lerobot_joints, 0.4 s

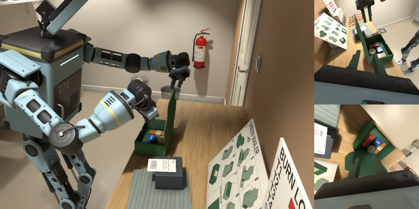R joints 71 28 -45 92 74 -94 -1, 526 -118 1040, 10 42 -90, -78 60 20, 36. L joints 78 26 -35 44 107 -98 70, 596 205 1085, -10 -89 -44, -86 30 -42, 36. Torso joints 501. Base. Camera 736 -1042 1605, -17 88 -45, 98 19 0
{"right_j1.pos": 70.7, "right_j2.pos": 28.1, "right_j3.pos": -45.5, "right_j4.pos": 91.6, "right_j5.pos": 73.7, "right_j6.pos": -93.7, "right_j7.pos": -0.8, "right_grip.pos": 33, "left_j1.pos": 77.8, "left_j2.pos": 25.9, "left_j3.pos": -34.7, "left_j4.pos": 43.8, "left_j5.pos": 107.3, "left_j6.pos": -98.2, "left_j7.pos": 70.3, "left_grip.pos": 33, "t1.pos": 500.7, "forward.pos": 0.0, "left.pos": 0.0, "turn_left.pos": 0.0}

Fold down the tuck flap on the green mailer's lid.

{"right_j1.pos": 77.5, "right_j2.pos": 26.4, "right_j3.pos": -44.9, "right_j4.pos": 73.8, "right_j5.pos": 80.4, "right_j6.pos": -95.3, "right_j7.pos": -41.1, "right_grip.pos": 33, "left_j1.pos": 74.3, "left_j2.pos": 19.6, "left_j3.pos": -27.1, "left_j4.pos": 33.9, "left_j5.pos": 117.6, "left_j6.pos": -96.0, "left_j7.pos": 85.3, "left_grip.pos": 33, "t1.pos": 500.7, "forward.pos": 0.0, "left.pos": 0.0, "turn_left.pos": 0.0}
